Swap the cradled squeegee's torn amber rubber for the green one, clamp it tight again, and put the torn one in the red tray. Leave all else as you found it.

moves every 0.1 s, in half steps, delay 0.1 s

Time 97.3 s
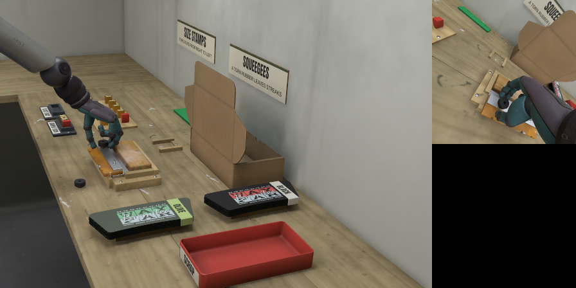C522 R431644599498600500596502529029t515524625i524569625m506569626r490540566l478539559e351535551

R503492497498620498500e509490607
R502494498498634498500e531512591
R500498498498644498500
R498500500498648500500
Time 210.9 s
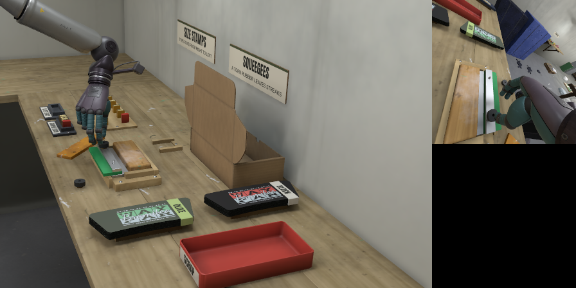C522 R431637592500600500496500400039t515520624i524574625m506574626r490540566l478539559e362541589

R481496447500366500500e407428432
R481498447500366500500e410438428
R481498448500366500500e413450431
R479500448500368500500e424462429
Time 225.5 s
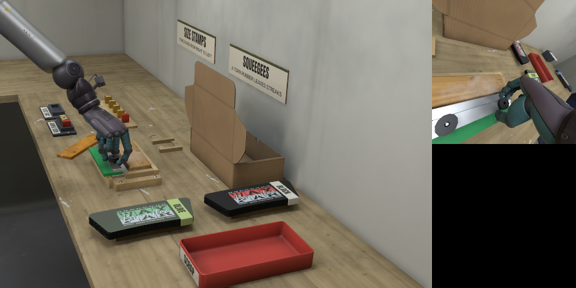C522 R443644575498600500596502472029t515525624i524569626m506569625r490540565l478540557e352532577

R500494498502410498500l500500502e493534316
R501494496502410498500
R501494496503410497500
R501490496503410497500l501499501
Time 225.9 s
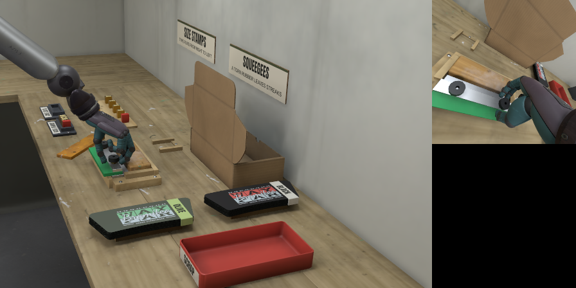C522 R443645575498600499597503524029t515525624i524569626m506569625r490540566l478540559e352536549

R503488497505402497500
R503490497504384499500
R501494494504366499500
R499496494504356499500
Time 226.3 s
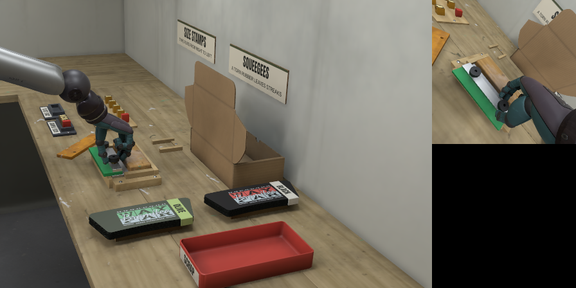C522 R443644575499600499567502574029t515525624i524569626m506569625r490540566l479539560e353557519

R497498495504350499500
R496500499502350500500
R496502499502348500500
R496502501500350502500
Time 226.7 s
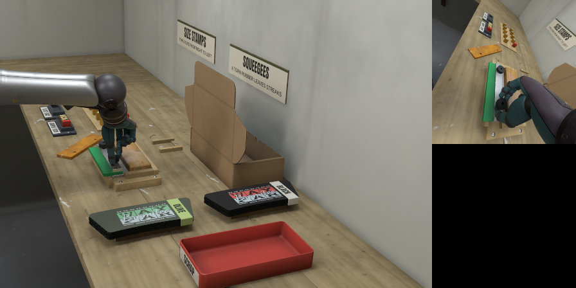C522 R444643574501600499490501599029t515525624i524569626m506569625r490540566l479539560e365582515

R495500503500370502500
R495498505499416504500
hold
hold
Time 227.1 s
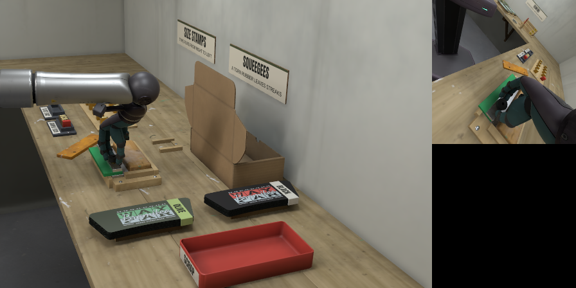C522 R443643574500600501431500572029t515525624i524569626m506569625r490540566l479539560e379588533

hold
hold
hold
hold
R500496500t500505500i500494500m500495500
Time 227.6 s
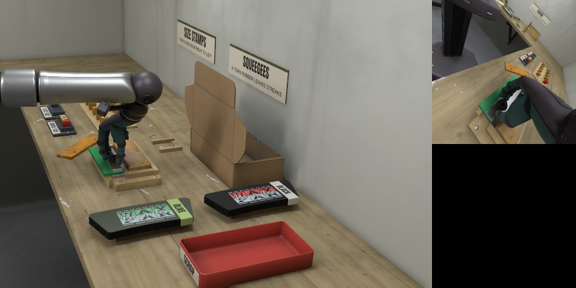C522 R443643574500600500429500570029t515525624i524569626m506569625r490540566l479539560e381588535

R500494498500506498500
R500494498500522498500t500501500i500494500m500495500e489502477
R498496500500544500500i500496500m500495500
R498498500500580500500t500505499i499497499m500499499
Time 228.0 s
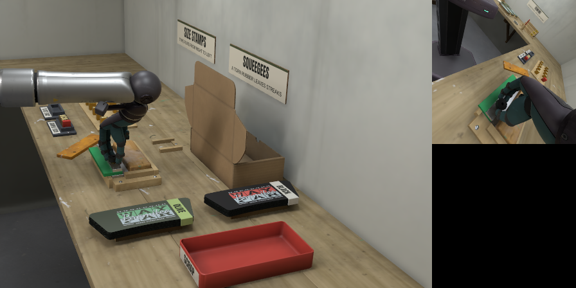C522 R443643574500600500431500573023t515527625i524564626m507565625r490540566l479539560e380588534

R498498500500610500500t501511497i499495498m499497498r500500498l500501498e425474399
R498498500500632498500t501516496i498494498m499494497r500500497l500500497
R498496500502640498500i499493497r500500497l501500497
R498496500502644498500m500493498r500500497l501500497e396410433
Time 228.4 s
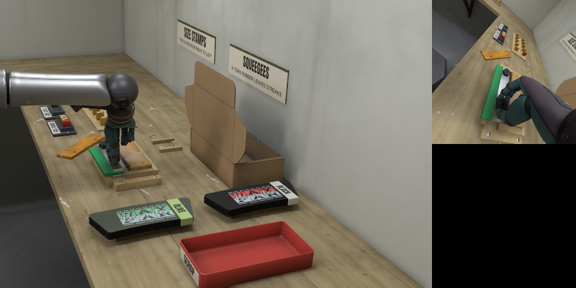C522 R444643574500600498488502599020t515529624i524563626m506565625r490540563l479539557e370584520

R498496502502644498500i499492498r500500497
R498498502502644498500m500492497r500500497l500500498
R496500501502640498500i498493498r500500497l500500498
R496500501503624497500
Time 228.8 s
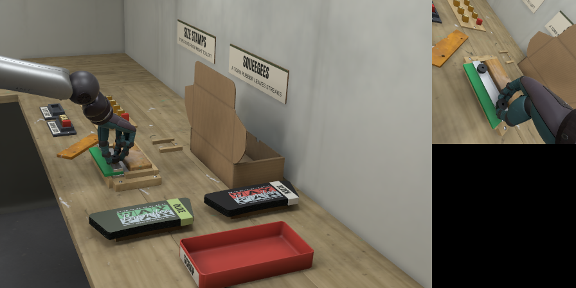C522 R444643574499600499565502576019t515529624i524562625m506564625r490540560l479539554e355566514

R496500499501608496500r500501498l500501498
R497498497500598498500e495378694
R497498497500590498500e499410693
R497498497500584498500t504513496r499501499l500501499
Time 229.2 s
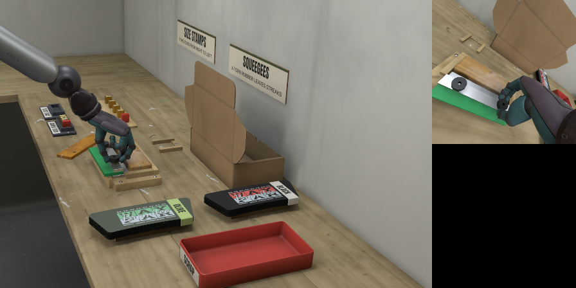C522 R444643574499600500597501524019t513529624i524562625m506565625r491541558l479540552e351540539

R497496497498580498500
R497496497498578500500
R498496500498590500500i499492498r500501499l500501499e504498653
R498496498498602500500
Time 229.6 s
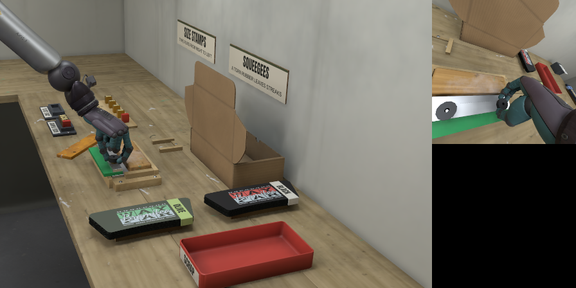C522 R443643574499600501598501478019t515529624i524563625m506565625r490541557l478541551e351531569

R500496498498618500500
R500496498496630499500
R498496500496638499500
R498496500498642500500
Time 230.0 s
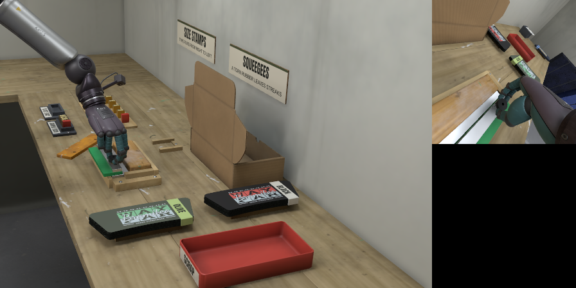C522 R444643574500600501562501422019t516528624i524562625m506564625r490542556l478542551e354535589

R498498502498644500500e576584544
R498498502500644502500
R498498502500644502500
R498498502502642502500
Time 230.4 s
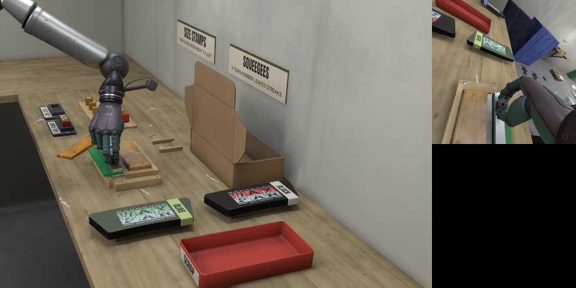C522 R444643574501600500485500401019t515528624i524562625m506564625r490542556l478542551e365547598

R497498503502618502500
R496498501502574502500
hold
hold
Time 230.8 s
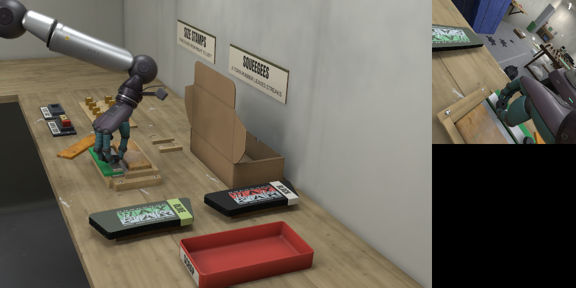C522 R444643574500600499431500427019t515528624i524562625m506564625r490542556l478542551e377562596

Rt501514497i499494498m500494498r500501500
hold
Rt501511497i499495498m500495498
R498498500500498500500t500503499i499498499m500498499
R498498500500490500500t500499500i500501500m500501500r500499500
R500498500500450500500t500497500i500503500m500503500
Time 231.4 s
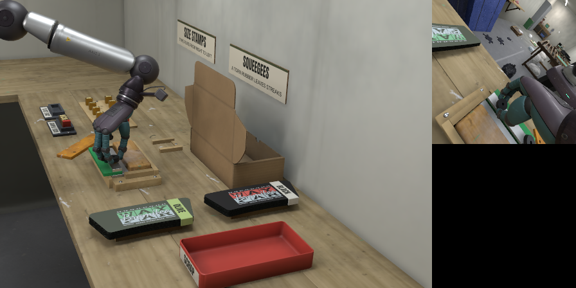C522 R443643574500600500430500429020t515528624i524562625m507564625r490543556l478542551e377563595

R500498498500406500500t500496500i500503500m500503500e446430521
R498498500500372500500
R496498499500356500500t500499500i500504500r500499502l500499502
R496498499500350500500m500501500r500499504l500499503
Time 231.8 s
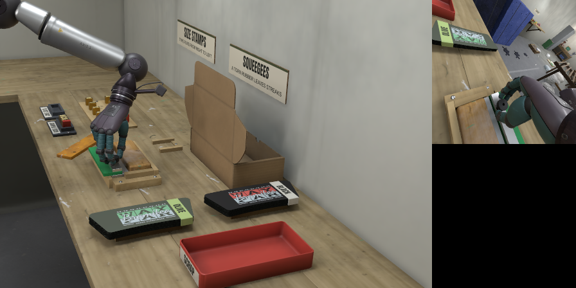C522 R444643574500600500464500407027t515524624i524566625m507568625r490542556l478542551e371554598

R496498501500348500500l501498506
R496498501500348500500r500499506l500499504e428422445
R496500501500352500500l500500503
R496500501500366498500r500500502l500500502
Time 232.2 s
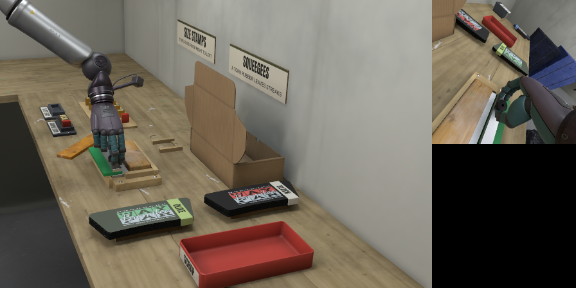C522 R444643574499600500547500412030t515524624i524569625m507568625r490541561l478540556e357538594

R496498501500382498500r500500501
R496498501500396498500
R496498499500404498500r500500501
R498498498500410498500r500500501l501500501e496506347
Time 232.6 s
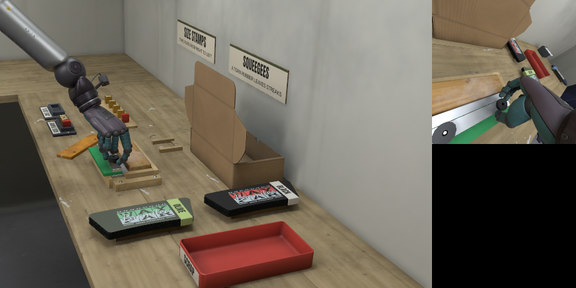C522 R443643574499600500593501464029t515524624i524569625m507569625r490540564l478540558e352532579

R499496496500414498500r500500502
R501496496502416498500e496544319
R501494496502412498500l500499501
R502492498505408497500i499500500
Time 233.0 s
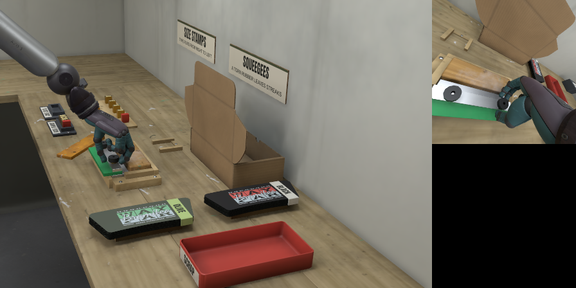C522 R443644574498600498599502514029t515524624i524569625m507569625r490540566l479540559e351534553

R502492498505400497500
R501490494505384497500
R502490492504368499500
R502492492504356499500
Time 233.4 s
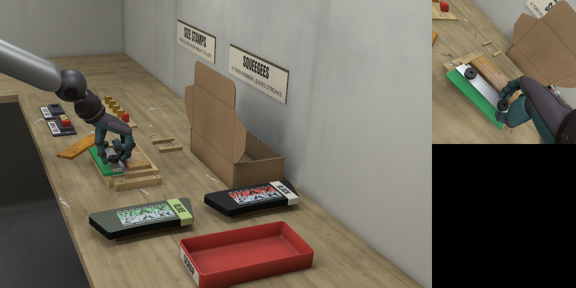C522 R443644575499600498576502565029t515524624i523569625m507569625r490540566l479539560e353553522

R499496494504352499500
R497498497504350501500
R496500499502350502500
R496500501502350502500
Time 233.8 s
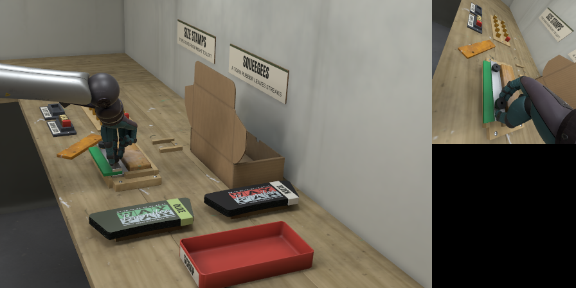C522 R444643574501600499504501600029t515524624i523569625m507569625r490540566l479539560e364578516

R496498501502364502500
R496498501501406504500
hold
hold
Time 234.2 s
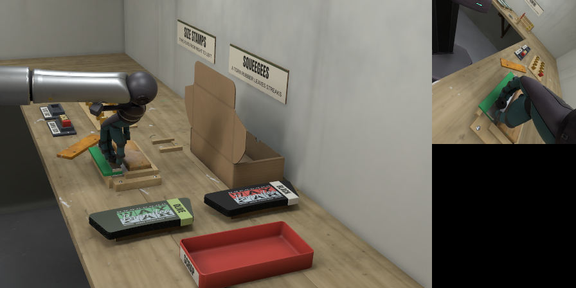C522 R444643574501600500434501575030t515524624i523569625m507569625r490540566l479539560e379586534

hold
hold
R498498502
hold
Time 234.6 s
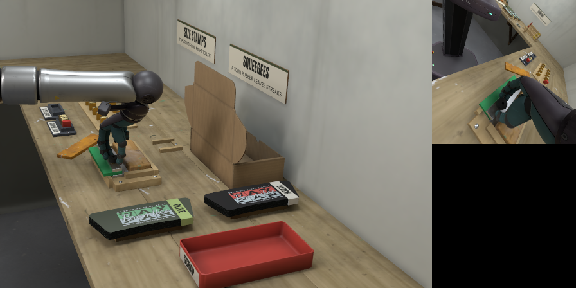C522 R444643574500600500428500569029t515524624i523569625m507569625r490540566l479539560e381587537

hold
Re500512498
Re501524494
Re502540490
Re504542493
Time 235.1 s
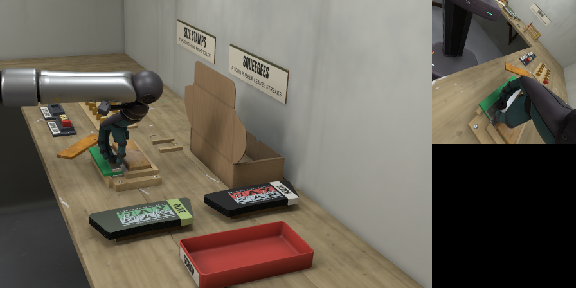C522 R444643574500600500428500570029t515524624i523569625m507569625r490540566l479539560e381588536

Re503544495
Re503550497
Re506546501
R498500500
